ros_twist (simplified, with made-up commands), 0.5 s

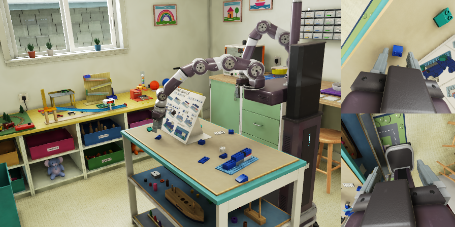R 351 -22 164, 0 0 -100, 0 -100 0, 94. L 365 686 74, 17 12 -98, 56 -83 0, 49. Base. Camera -1177 1510 731, 82 -49 -31, -53 -85 -5

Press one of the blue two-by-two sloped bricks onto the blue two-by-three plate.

right_twist: {linear: {x: -0.002, y: 0.000, z: 0.001}, angular: {x: 0.00, y: 0.00, z: 0.00}}
right_gripper: {position: 0.094}
left_twist: {linear: {x: -0.002, y: 0.000, z: 0.000}, angular: {x: 0.00, y: 0.00, z: 0.00}}
left_gripper: {position: 0.049}
cmd_vel: {linear: {x: 0.019, y: 0.000}, angular: {z: 0.000}}
